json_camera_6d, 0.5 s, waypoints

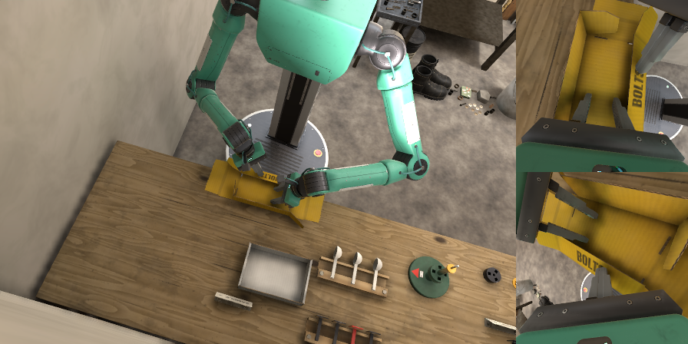R 7 2 1392, 38 59 72, -89 44 11, 0. L 65 84 1370, -57 24 79, 26 -85 45, 40. Base. Camera 2097, 9 -43 -90
{"right": {"position": [0.007, 0.002, 1.392], "rotation": [0.254, 0.679, -0.689, -0.890, 0.442, 0.107], "gripper": 0.000}, "left": {"position": [0.065, 0.084, 1.370], "rotation": [-0.777, -0.463, -0.426, 0.264, -0.854, 0.448], "gripper": 0.040}, "base": [0.000, 0.000, 0.000]}

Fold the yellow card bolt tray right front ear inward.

{"right": {"position": [0.004, 0.009, 1.402], "rotation": [0.250, 0.692, -0.677, -0.897, 0.430, 0.108], "gripper": 0.000}, "left": {"position": [0.063, 0.089, 1.383], "rotation": [-0.785, -0.459, -0.417, 0.264, -0.855, 0.445], "gripper": 0.040}, "base": [0.000, 0.000, 0.000]}
